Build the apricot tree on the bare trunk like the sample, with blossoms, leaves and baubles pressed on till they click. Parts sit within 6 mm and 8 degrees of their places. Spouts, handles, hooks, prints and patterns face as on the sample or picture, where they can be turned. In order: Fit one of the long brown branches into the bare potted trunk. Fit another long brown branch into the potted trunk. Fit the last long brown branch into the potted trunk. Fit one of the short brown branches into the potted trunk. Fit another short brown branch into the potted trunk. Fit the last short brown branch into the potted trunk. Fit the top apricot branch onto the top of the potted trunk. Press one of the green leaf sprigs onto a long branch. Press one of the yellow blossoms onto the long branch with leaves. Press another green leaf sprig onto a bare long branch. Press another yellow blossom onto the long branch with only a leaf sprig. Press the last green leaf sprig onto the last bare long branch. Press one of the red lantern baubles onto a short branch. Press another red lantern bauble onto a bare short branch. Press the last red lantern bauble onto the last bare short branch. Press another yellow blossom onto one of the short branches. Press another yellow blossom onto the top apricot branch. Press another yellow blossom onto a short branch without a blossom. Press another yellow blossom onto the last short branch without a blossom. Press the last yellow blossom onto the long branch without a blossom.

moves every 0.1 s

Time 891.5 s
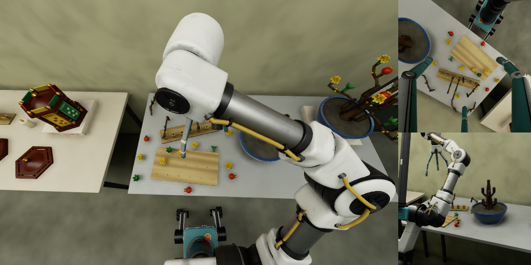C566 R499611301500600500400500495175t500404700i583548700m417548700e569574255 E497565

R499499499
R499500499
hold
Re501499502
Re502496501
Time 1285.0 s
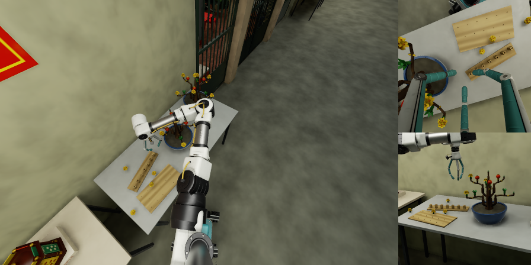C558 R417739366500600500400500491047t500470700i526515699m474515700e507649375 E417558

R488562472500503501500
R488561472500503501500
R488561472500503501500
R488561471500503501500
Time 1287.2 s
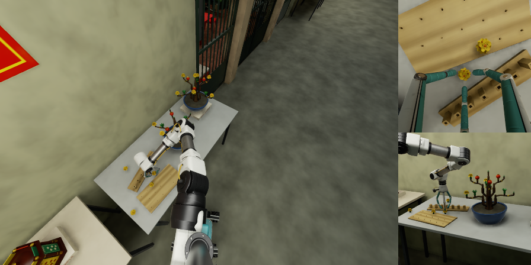C558 R404802339500600500400500500047t500470700i526515699m474515700e478685371 E417558

R501517499501501501500t500501500m501500500
R501512499t500505499i494497499m506497499
R501508499t500502500i499499500m501499500
R501503499500500500500t500505499i494496499m506496499
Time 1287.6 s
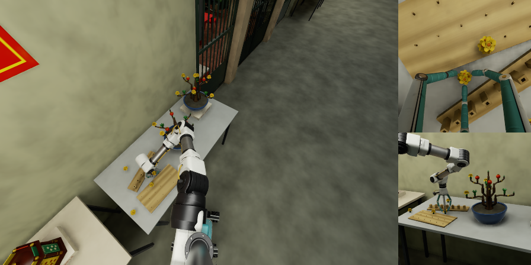C558 R404807339499600500400499501040t500473699i523513699m477513699e477688370 E417558

Rt500499500i502501500m498501500
R501499499
Rt500501501i499500501m502499501
Rt500504501i497498501
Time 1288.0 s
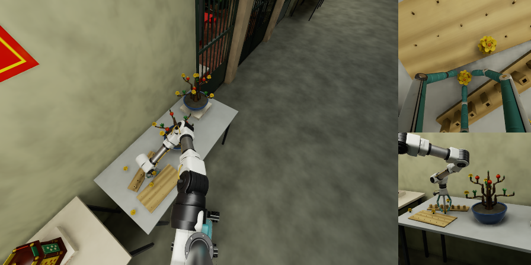C558 R404808339500600500400500501042t500473699i524514699m477513699e477688370 E417558

Rt500504500m504498500
Ri497498499m503498499
Rt500507498i491495497m510495497
Rt500512496i484491494m516491494
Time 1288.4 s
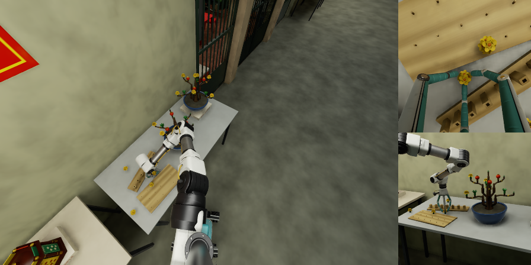C558 R404808339500600500400500501035t500476699i521512699m480511699e477688370 E417558

Rt500514496i483490494m518490494
Ri483491494
hold
Rm515490495
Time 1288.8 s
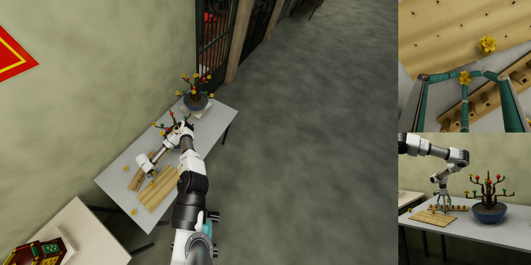C558 R404808339500600500400500501031t500478699i520511699m482511699e477688370 E417558

hold
hold
R501492499
R502484499
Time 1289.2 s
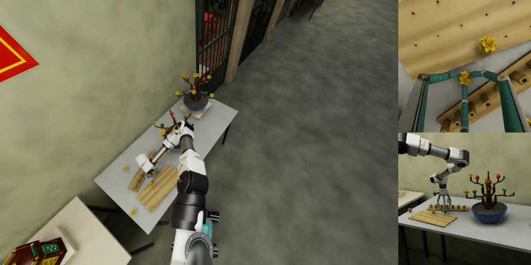C558 R404807339500600500400500501030t500478699i519511698m482511699e477688370 E417558

R507474502
R515467506500501500500i486490496
R525460511500503500500
R533454514500505500500
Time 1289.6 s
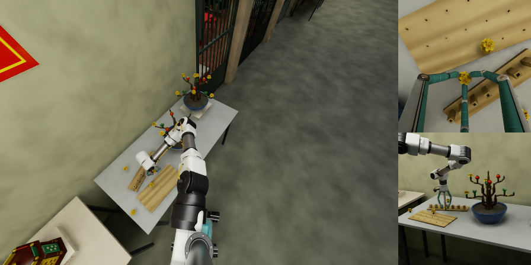C558 R407799340499600500400499502030t500478699i519511699m482510699e483681373 E417558

R538451517500506500500
R540449518500506500500
R540450518500507499500
R540450518500507499500
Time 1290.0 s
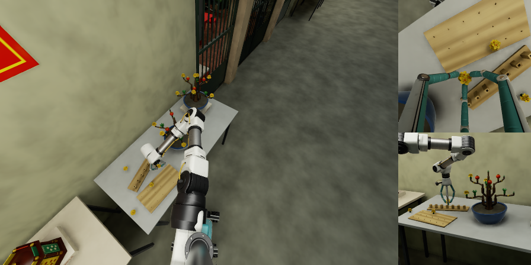C558 R419783346499600500400499508030t500478699i519511699m483510699e496664376 E417558

R540450519500507499500
R541450520500508500500i486490495m513490495e548446493
R540450521500508500500
R539451522500508500500
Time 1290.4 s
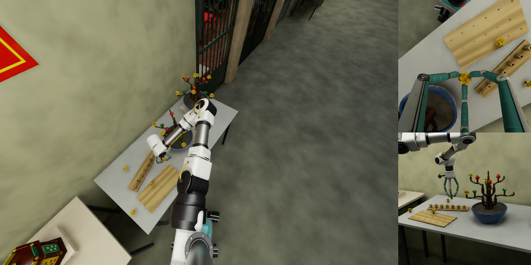C558 R433765354499600501402499518030t500478699i518511699m483510699e511646375 E417558

R536451524499508499500
R534450527499509499500
R531451531500509499500
R528451534500509500500
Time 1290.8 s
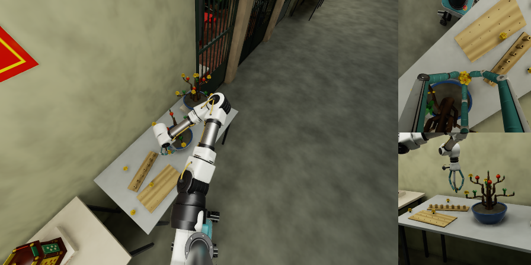C558 R444751362499600500404499527030t500478699i518511699m482510699e526630368 E417558

R524452537500508499500e532477479
R520452541500508499500e527484482
R515454544500508499500e520492487
R511456547500509500500
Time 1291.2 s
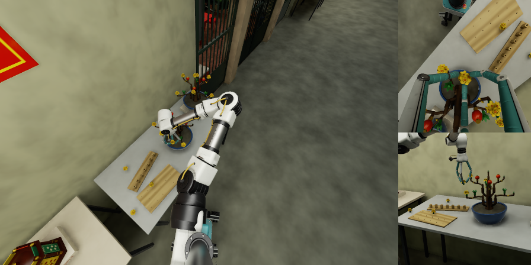C558 R451735375499600500407499536030t500478699i519511699m482510699e536623361 E417558

R507458549500508500500
R503459552500508500500i487490495m513489495
R500462553500507499500
R497464553500507499500
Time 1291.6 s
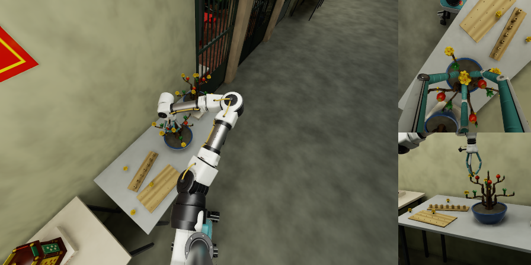C558 R454719395499600500411499546030t500478699i518510699m482509699e537622360 E417558

R496465554501507499500
R496466555501507500500
R496471551501506500500
R497478545
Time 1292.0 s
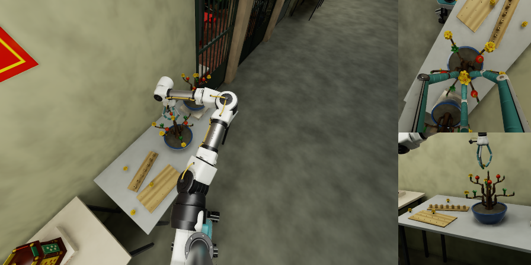C558 R452708413500600500415500553030t500478699i519510699m482509699e531625364 E417558

R498491532501503500500
R499501520
R500504508
R501502502
